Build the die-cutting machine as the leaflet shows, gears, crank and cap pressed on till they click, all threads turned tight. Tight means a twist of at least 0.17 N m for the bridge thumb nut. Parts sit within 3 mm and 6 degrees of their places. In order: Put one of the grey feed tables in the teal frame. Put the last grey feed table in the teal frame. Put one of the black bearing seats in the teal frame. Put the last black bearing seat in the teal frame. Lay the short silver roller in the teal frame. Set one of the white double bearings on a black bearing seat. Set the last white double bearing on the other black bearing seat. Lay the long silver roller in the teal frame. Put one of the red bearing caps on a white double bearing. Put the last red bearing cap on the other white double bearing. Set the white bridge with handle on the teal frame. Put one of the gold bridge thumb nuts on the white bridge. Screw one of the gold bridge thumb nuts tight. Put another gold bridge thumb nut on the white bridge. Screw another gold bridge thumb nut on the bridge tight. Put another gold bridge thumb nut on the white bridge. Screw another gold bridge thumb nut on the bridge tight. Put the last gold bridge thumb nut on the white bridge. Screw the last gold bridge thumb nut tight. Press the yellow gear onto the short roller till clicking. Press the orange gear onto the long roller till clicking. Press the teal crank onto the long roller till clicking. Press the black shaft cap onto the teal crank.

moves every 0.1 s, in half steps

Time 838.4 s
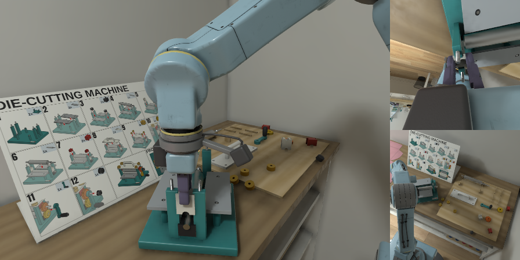C519 R493559329499600500512500599019e565470338

R500510500
R500510500
R500512500
R500512500
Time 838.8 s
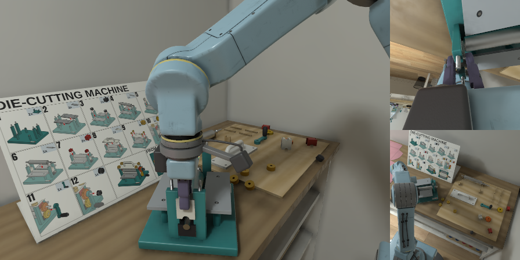C519 R493561329500600500512500599019e564471338

R500510500
R500508500
R500508500
R500508500
